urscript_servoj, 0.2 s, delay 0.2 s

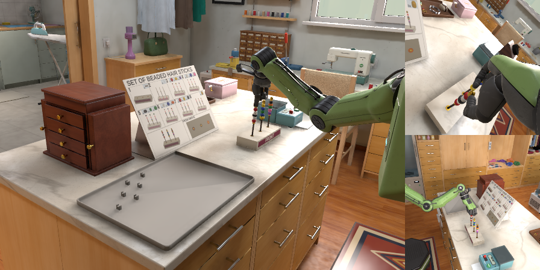R joints 47 43 71 -101 50, 549 -579 164, -1 0 -100, 21 -98 0, 10, tips 18 30 106, 18 65 108, 7 44 74, -10 40 66. Torso joints 711. Base. Camera 193 725 551, 38 -85 -36, -91 -42 4
servoj([0.8209, 0.7458, 1.2448, -1.7706, 0.8723])
rq_move(229)
set_thumb([0.018, 0.030, 0.106])
set_index([0.018, 0.065, 0.108])
set_middle([0.007, 0.044, 0.074])
set_ring([-0.010, 0.040, 0.066])
set_torso([0.711])
set_base([0.000, 0.000, 0.0000])

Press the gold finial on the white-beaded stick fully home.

servoj([0.8095, 0.7417, 1.2401, -1.7564, 0.8824])
rq_move(242)
set_thumb([0.018, 0.035, 0.106])
set_index([0.019, 0.060, 0.108])
set_ring([-0.010, 0.040, 0.065])
set_base([0.000, 0.000, -0.0002])
